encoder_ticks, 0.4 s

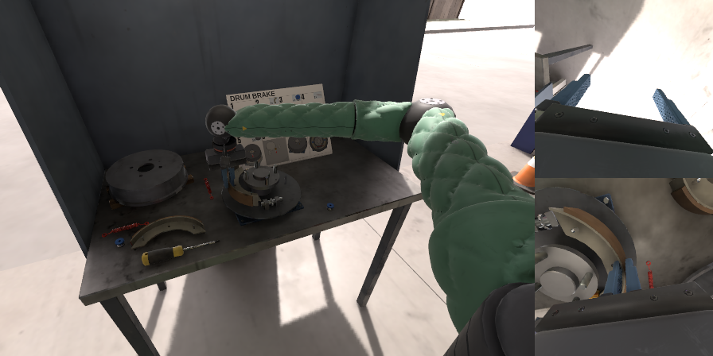R joints 87 51 -91 106 -94 86 -117, 764 -247 911, 0 -1 -100, 13 99 -1, 8. L joints 124 89 -108 123 99 -103 35, 541 537 1097, 0 0 -100, 0 100 0, 110. Torso joints 629. Base. Head -29 36. Camera 138 -40 1404, 71 -39 -59, -48 -88 1
3034,2623,1008,3253,980,3032,715,8,3459,3062,817,3449,3174,880,2445,110,629,0,0,2048,1721,2455

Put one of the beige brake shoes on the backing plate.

3026,2622,1005,3251,972,3027,715,0,3459,3062,817,3449,3174,880,2445,110,629,0,0,2048,1723,2455
